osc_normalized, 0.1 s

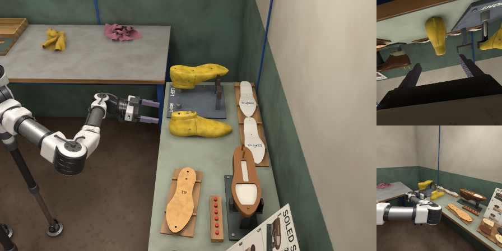R 774 144 116, 97 -1 -24, 0 100 -1, 93. Base. Camera 865 -969 1041, 3 74 -67, 100 -4 0

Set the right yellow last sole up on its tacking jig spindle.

[0.067, 0.003, -0.089, 0.000, 0.000, 0.000, -0.68, 0.000, 0.000, 0.000]
